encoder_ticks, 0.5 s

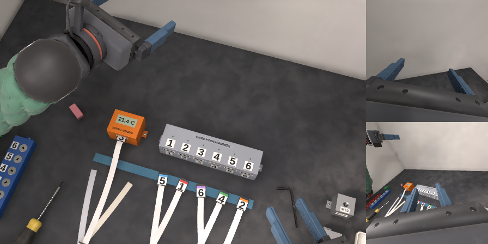R joints 112 80 -97 124 -90 27 15, 733 -326 1115, 74 61 -30, 62 -78 -8, 44. L joints 77 19 -41 99 28 -80 -149, 937 19 1240, 92 -24 -30, -27 -96 -10, 110. Torso joints 496. Camera 544 -217 1781, 38 15 -91, 37 -93 0
3319,2955,946,3455,1029,2359,2224,44,2927,2266,1579,3172,2363,1133,351,110,496

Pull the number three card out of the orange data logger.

3331,2863,943,3500,765,2459,2557,44,2926,2266,1579,3173,2362,1133,352,110,497
